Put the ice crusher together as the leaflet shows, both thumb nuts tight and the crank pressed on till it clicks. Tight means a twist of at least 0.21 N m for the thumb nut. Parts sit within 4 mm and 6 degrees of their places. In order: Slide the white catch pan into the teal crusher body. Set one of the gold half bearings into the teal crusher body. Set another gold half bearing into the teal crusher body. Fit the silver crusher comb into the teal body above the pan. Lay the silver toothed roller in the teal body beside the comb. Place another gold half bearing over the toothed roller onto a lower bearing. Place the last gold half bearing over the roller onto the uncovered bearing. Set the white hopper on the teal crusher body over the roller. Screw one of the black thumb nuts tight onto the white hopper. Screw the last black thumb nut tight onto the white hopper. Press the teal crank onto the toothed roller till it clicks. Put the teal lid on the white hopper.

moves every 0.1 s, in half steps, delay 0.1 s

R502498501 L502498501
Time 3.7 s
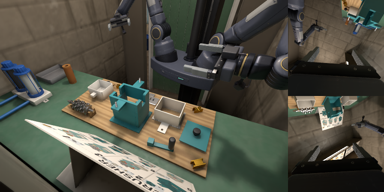C539 R463549473512507401598481511110e504485518 L539548359422507562442527423110e624500375

B500500505
B501500519
R502500501 B503500538
B504500554
B504500562
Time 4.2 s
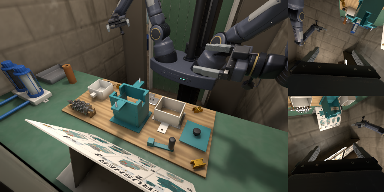C539 R462549465519507402597481518110e501485514 L547548356417507556448527419110e629500377

B504500564
B504500559
B504500547
B502500529
hold
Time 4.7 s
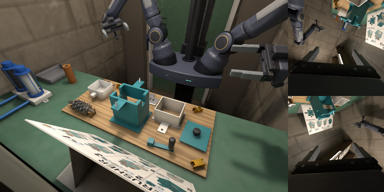C539 R465549441538507408591481536110e493485496 L569548351408507539465527410110e646500389

hold
hold
hold
hold
hold
R490514484501498506460 L497518510490500499460
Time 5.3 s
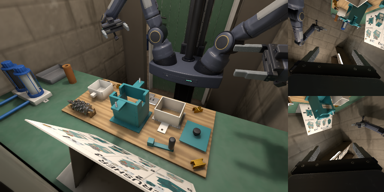C539 R465549440539507408591481537110e492485494 L570548351408507538465527410110e647500390

R479530466504496514460 L493540518477502499460
R470540454508490530460 L492552522460504498460
R469544453511486546500 L493550520447506498500
R467544452513482556500 L496550520436508496460
R466544453514478558460 L495548519434510494462
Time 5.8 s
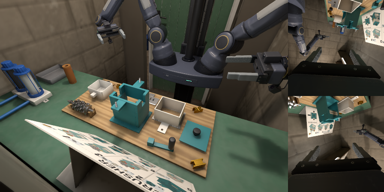C539 R460556432543519412590497543100e486487496 L568557355409517537463504407086e647500391

R468540455514472558464 L495546519433514493500
R469540459515470557500 L495546519433518493500
R471538460515466554500 L497544519435522493500
R471536463512464551500 L499542517438524493500
R471536463511462549500 L497540516438526493500
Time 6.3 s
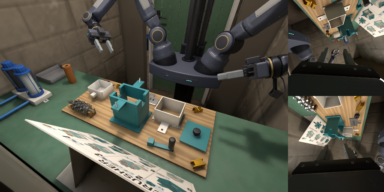C539 R451567420545552428568532566050e479491494 L567570359415542531451455426048e646496395

R471536466513458547500 L497540516440530491500
R471536466515454544500 L500540516439532488500
R471534466515452541500 L498540514442534488500
R473534467515452538500 L498540514445536488500
R473534470515450536500 L498540514446540486500
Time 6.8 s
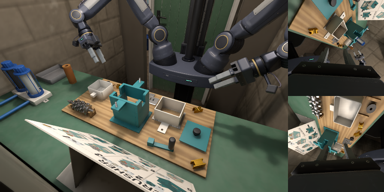C539 R443577410543577453522542588050e469497487 L566581363427564524432431474048e644493399

R475534471516448531500 L501538514448542485500
R473534473517446530500e461540441 L501538514450542485500
R473534473518444525500 L501538514453544484500
R475534474518444523500 L501538511456546484500
R476536475520442520500 L501538511459548481500
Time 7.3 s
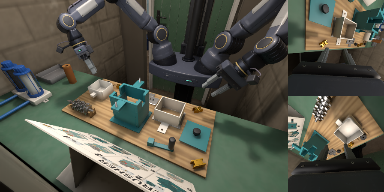C539 R436586402535592484467528590050e459506472 L565591366444581515425442533048e641492399

R475538477520440517500 L503540513460552479500
R477538478521444512500 L501540511463552479500
R480538483521448510500 L503540513465552479500
R485536487520452507500 L501540511468552479500e468506470
R486536491517460504500 L502538510472550477500e464508468
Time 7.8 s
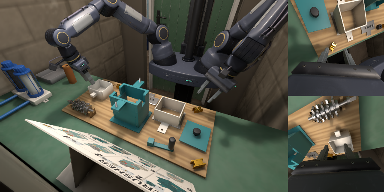C539 R430596396522596516424507564050e455519452 L565602369464593505445474579048e635492394

R492538494513472500500 L502536507477546478500
R495538496507484501500 L502534507480540480500
R499524502 L502536507486530486500
R500508503 L501534506492518491500
R502498501500500500500 L500522503
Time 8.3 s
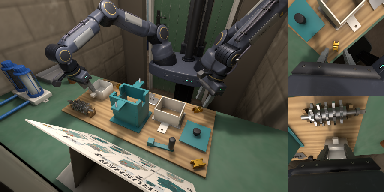C539 R427605394516594530411500546050e455527442 L565612371481598497477498597048e625494386

hold
L502500501500500500500
hold
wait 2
R503498503 L503498500
L504498501
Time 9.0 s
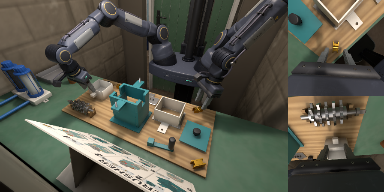C539 R427605394516594530411500546050e455527442 L565615371483599497480500598048e623496384

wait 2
R502498501
hold
R503504503
R505516504
R505530507
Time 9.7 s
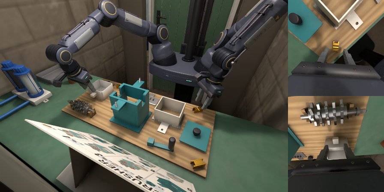C539 R427606394516594530411500546050e455527442 L566615371483599497480500598048e623495384

R505540507
R506540508
R506536508
R505526507
R503520505
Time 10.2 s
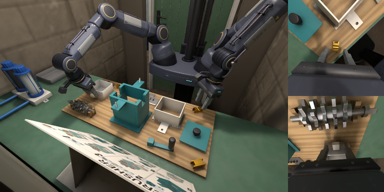C539 R429616396516594530411500546050e453530442 L566615371483599497480500598048e623495384

R502512504
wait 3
R502498501500500500460
R502498501500500500460
R502498501500500500460
hold
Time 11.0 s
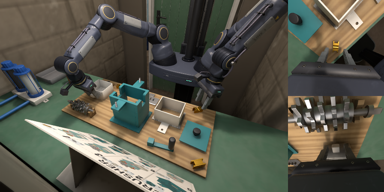C539 R429618396516594530411500546050e453531442 L566615371483599497480500598048e623495384

R502498501500500500460
R502498501500500500468
hold
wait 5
R503472503
R506446502500498500500
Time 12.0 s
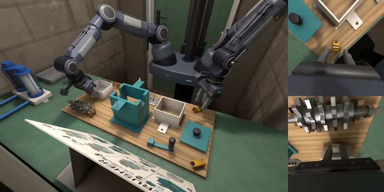C539 R429618396516594530411500546023e453531442 L566615371483599497480500598048e623495384

R516432506494486498500e506462524 L502498501
R528440510491474495500
R540452515486458491500
R548462517483446489500
R556470518483440489500
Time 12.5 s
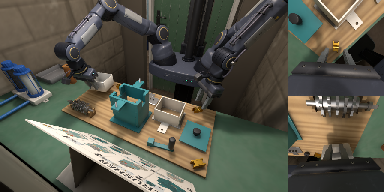C539 R434605398514595527405505530023e455521449 L565615371483599497480500598048e623495384

R560474519483438489500
R564482520482436490500
R563486521484436492500
R564490520484436494500e508474543
R566492518484436494500e508478540
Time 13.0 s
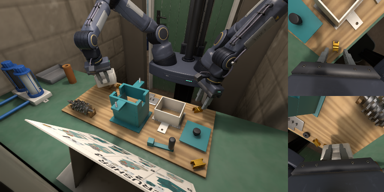C539 R449599403509598518405514473023e459509462 L565615371483599497480500598048e623496384

R564496520485436496500
R564498520487434497500
R566500518486434498500
R564502517487436500500
R562502516489436501500
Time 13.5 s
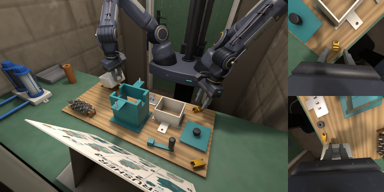C539 R465599407504600509437509423023e462503471 L565615371483599497480500598048e623495384

R564504514489434501500
R564506514489434504500
R562508513489434504500e504496508
R561508512491434505500e500500503
R558510509491434508500
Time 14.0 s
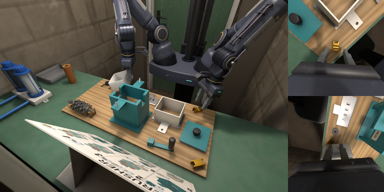C539 R483601411499600498497498400023e465500475 L566615371483599497480500598048e623495384

R557512506491434511500
R556512502492436509500
R554514501494434510500
R549516497493436512500
R545518493494438513500
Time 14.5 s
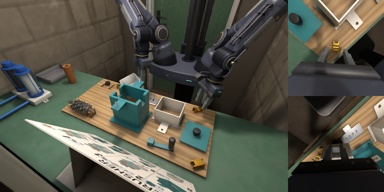C539 R496604412494599490549494413023e465500471 L566615371483599497480500598048e623495384

R537518487494440513500e487522453
R527518481495446512500e486526454
R516516474495456512500e488526456
R504516467498472509500e489526460
R494516464499486504500
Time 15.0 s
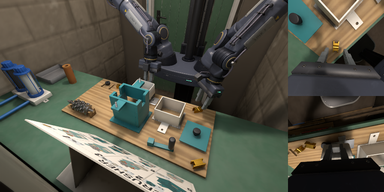C539 R504609407490598481585499448023e462505460 L566615371483599497480500598048e623495384

R494510476
hold
hold
hold
R500500497
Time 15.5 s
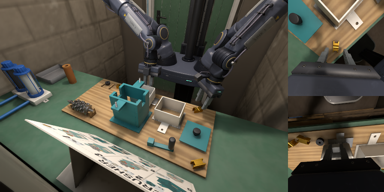C539 R503611402490598481589500454023e461509456 L566615371483599497480500598048e623495384

R497500495497500500500
R495500491
R492500488
R491500482
R488502480499500502500
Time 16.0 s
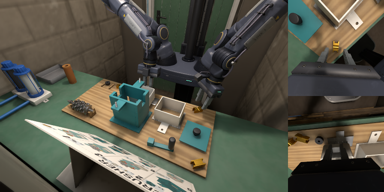C539 R502612400490597480589500454023e460510455 L566615371483599497480500598048e623495384

R488506480493500505500
R491510482488500505500
R493512484484500507500
R491510482485500508500
R490504481491500505500
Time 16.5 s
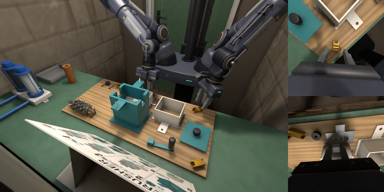C539 R499614395486595473589499453023e460511452 L566615371483599497480500598048e623495384

R488500480
R488498480
R490498481
R491498482499500502500
R493498486
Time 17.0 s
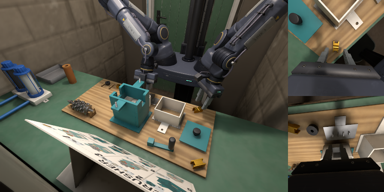C539 R496615389484594469589499454023e460513450 L566615371483599497480500598048e623495384

R495500488
R495504491
hold
R498500499
hold
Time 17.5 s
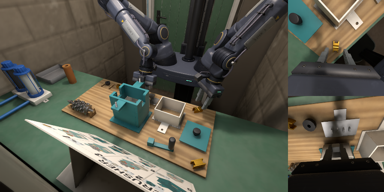C539 R495616386484594469589500454023e460514449 L566615371483599497480500598048e623495384

hold
R500500503500500500511
hold
hold
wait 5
R500498497496500502500
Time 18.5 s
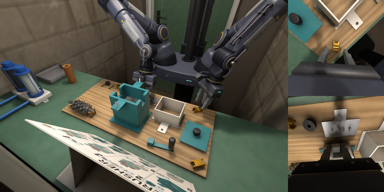C539 R495616386484594469589500454034e460514449 L566615371483599497480500598048e623495384

R498498493489500504500
R495500491482500509500
R493500486481500510500
R493500486481500510500e495518488
R493500486481500510500
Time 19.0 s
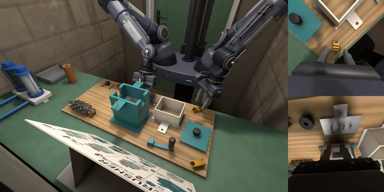C539 R493616383479588458589499453034e459515447 L566615371483599497480500598048e623495384

R493502489481500510500
R493502489481500510500
R495500488481500510500
R495498488481500510500
R495500488482500509500
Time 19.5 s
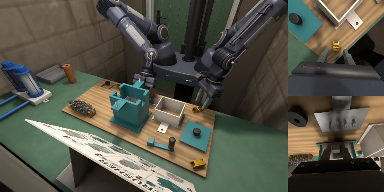C539 R491616380471578444589499453034e457521444 L566615371483599497480500598048e623495384

R493500489485500508500
R493500489489500507500
R496498489493500502500
hold
R498498499499500502500
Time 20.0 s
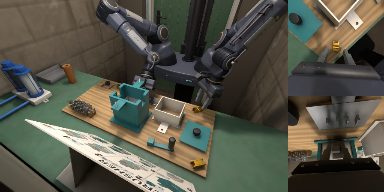C539 R490617377468571437589499454034e456525442 L566615371483599497480500598048e623495384

hold
hold
L497514500
L493528499
R500500500 L491536498
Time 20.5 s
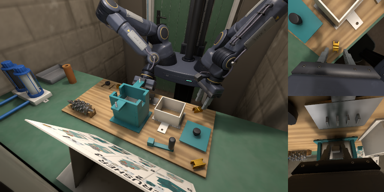C539 R490616377467570437589500454034e456525441 L565616371483599497480500598048e622496383

L493534499
L496528499
L497520500
L499510502
hold
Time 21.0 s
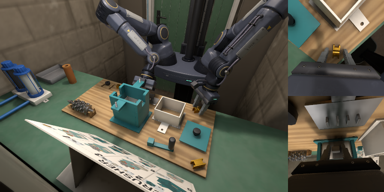C539 R490617377467570437589500454034e456525441 L564624370483599497480500598048e615500377

hold
hold
L502498501500500500460
L502498501500500500460
L502500501499500502460
L499500502499500502462
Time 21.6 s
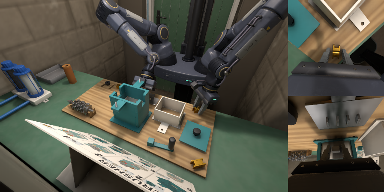C539 R490617377467570437589500454034e456525441 L564624370483599497480500598031e615500377

hold
hold
L502498501
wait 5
R510484519500500500514 L499474502
R519470539 L497446500
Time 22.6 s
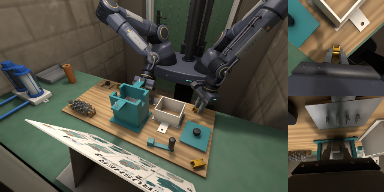C539 R490616377467570437589500454034e456525441 L563624370483598496480500598021e614500377

R521464549500504497500 L486420498500494500500
R514470548501508496500 L470410496501486498500
R498480546505518488500e500472534 L445408491501478498500
R486486551510530479500 L423408486501470498500
R468490560512542473500 L409416484501466498500
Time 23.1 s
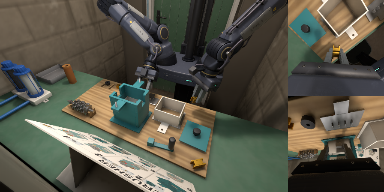C539 R492609389466574441584495446048e458516447 L555603368484599495469500595021e621493387

R459490568513550472500 L400424482501464498500
R452494570515556473500 L395436480500462500500
R451498568515560473500e509468567 L390444479498460499500
R448502566515562476500e507478558 L389452477497460500500
R445504566515562482500e507482548 L386458477499458502500
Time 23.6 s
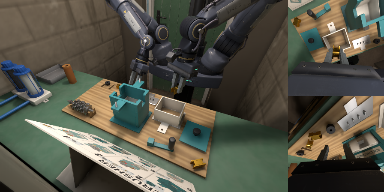C539 R481608405464588468547487413048e460506465 L529586363488599491439500579021e606493386

R446506564514562486500e505488535 L389468477499458502500
R449510561515560489500e499496526 L393480478499460502500
R455514551514552493500e491506511 L409496481496464502500
R461516540511544496500 L426512485496470502500
R469520531508532499500 L451524490497478503500
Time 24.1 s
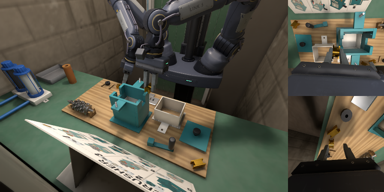C539 R466612421466594500493497400048e460505474 L500581357492599486414501551021e577502384

R478524520506520499500 L477528494499488502500
R490516512503510500500 L493520496
hold
R502498501
hold
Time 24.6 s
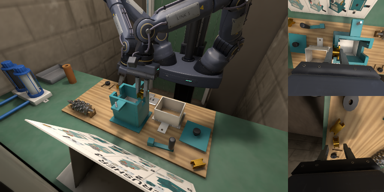C539 R463615424467594505483500401048e458507473 L496586356493599485411501546021e573505384

hold
hold
hold
L504498501
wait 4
L503502500500500503500
L503504500
L503508500
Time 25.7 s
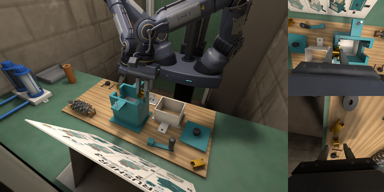C539 R463615424466594505483500401048e458507473 L496587356492599485411500546021e574505384

L502508501
L503510503
L503510503
L504510501
L503508500
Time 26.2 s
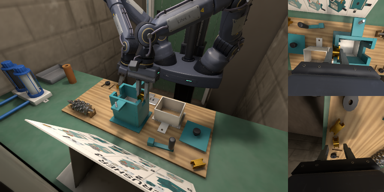C539 R463615424466594505483500401048e458507473 L496589356492599485411500546021e573506384

L502508501
L502508501
L502508501
L503508500e501508490
L503510500
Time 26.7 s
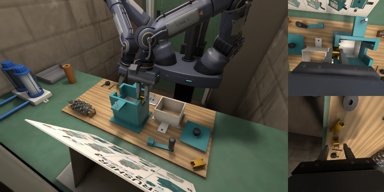C539 R463615424466594505483500401048e458507473 L496592356492598485411500546021e572507383

L504510501
L503510503
L502508501
L502508501
L502510501
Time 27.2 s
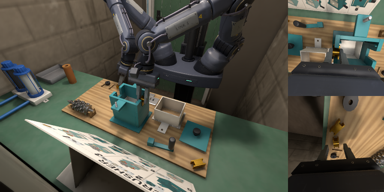C539 R463615424466594505483500401048e458507473 L496595356492599485411500546021e572508382

L504510501
L503508500
L503508500
L502506501
hold
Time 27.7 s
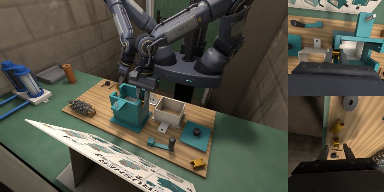C539 R463615424466594505483500401048e458507473 L496598356492598485411500546021e571509381

hold
L503502500500502500519
hold
hold
hold
hold
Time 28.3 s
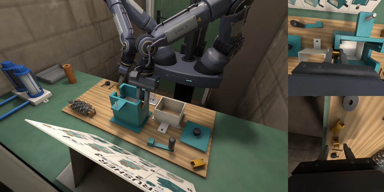C539 R463615424466594505483500401048e458507473 L496598356492598485412500547021e571509381

L502498501
hold
hold
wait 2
R499512502
R494524501
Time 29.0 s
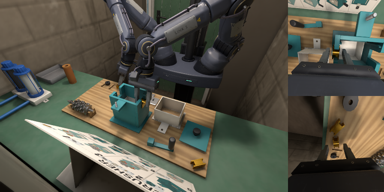C539 R463615424466594505483500401048e458507473 L496598356492598485412500547040e571509381

R492532501
R492532501500498500500
R493526502
R495516503
R497508503 L504498501
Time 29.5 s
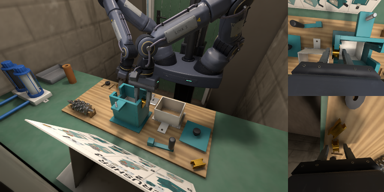C539 R461622424467594505484500401048e454512470 L496598356492598485412500547040e571509381

hold
hold
hold
R503498500502500501460
R503498500502500501460
R503498500500500500460
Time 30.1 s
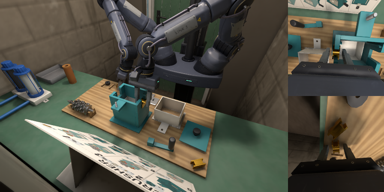C539 R460624424466594506484500401048e454513469 L496598356492598485412500547040e571509381

R502498501500500500460
R502498501500500500472
hold
hold
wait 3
R503470500 L505470504
